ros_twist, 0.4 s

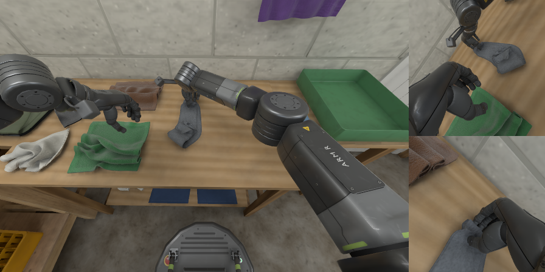R 684 75 797, -1 0 -100, 100 6 -1, 14, tips 15 28 125, 21 59 125, 4 55 126, -13 59 121, -28 57 109. L 443 231 924, 0 0 -100, -87 49 0, 36, tips 15 -21 125, 21 -72 126, 4 -72 125, -12 -72 122, -28 -74 109. Base. Head 0 46. Camera 142 3 1273, 59 0 -81, 0 -100 0

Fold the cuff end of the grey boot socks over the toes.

right_twist: {linear: {x: -0.009, y: 0.001, z: 0.000}, angular: {x: 0.00, y: 0.00, z: 0.00}}
right_gripper: {position: 0.004}
right_thumb: {thumb_x: 0.000, thumb_y: -0.006, thumb_z: 0.000}
right_index: {index_x: 0.000, index_y: -0.015, index_z: 0.001}
right_middle: {middle_x: 0.000, middle_y: -0.013, middle_z: 0.001}
right_ring: {ring_x: 0.000, ring_y: -0.012, ring_z: 0.000}
right_little: {little_x: -0.001, little_y: -0.016, little_z: 0.000}
left_twist: {linear: {x: 0.000, y: 0.000, z: 0.000}, angular: {x: 0.00, y: 0.00, z: 0.00}}
left_gripper: {position: 0.035}
left_thumb: {thumb_x: 0.000, thumb_y: 0.000, thumb_z: 0.000}
left_index: {index_x: 0.000, index_y: 0.000, index_z: 0.000}
left_middle: {middle_x: 0.000, middle_y: 0.000, middle_z: 0.000}
left_ring: {ring_x: 0.000, ring_y: 0.000, ring_z: 0.000}
left_little: {little_x: 0.000, little_y: 0.000, little_z: 0.000}
cmd_vel: {linear: {x: 0.000, y: 0.000}, angular: {z: 0.000}}
head: {pan: 0.00, tilt: 0.00}
